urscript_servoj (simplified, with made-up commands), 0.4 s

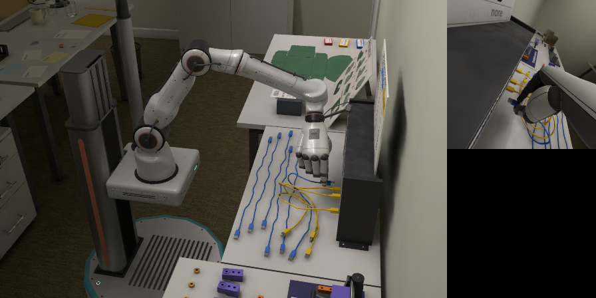R joints -7 26 87 -69 84 94, 702 -85 95, 17 -7 -98, -3 -100 7, 0, tips 22 51 176, 23 80 177, 9 64 88, -15 61 80, -31 59 72. Torso joints 354. Base. Camera 720 -1508 1144, -21 81 -55, 97 23 -3
servoj([-0.1135, 0.4583, 1.5132, -1.2062, 1.4675, 1.6415])
rq_move(255)
set_thumb([0.022, 0.051, 0.176])
set_index([0.023, 0.080, 0.177])
set_middle([0.009, 0.064, 0.088])
set_ring([-0.015, 0.061, 0.080])
set_little([-0.031, 0.059, 0.072])
set_torso([0.354])
set_base([0.000, 0.000, 0.0000])

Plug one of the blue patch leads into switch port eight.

servoj([-0.0889, 0.4761, 1.4675, -1.1426, 1.4383, 1.6059])
set_thumb([0.024, 0.069, 0.170])
set_index([0.026, 0.063, 0.171])
set_ring([-0.015, 0.061, 0.079])
set_little([-0.030, 0.059, 0.073])
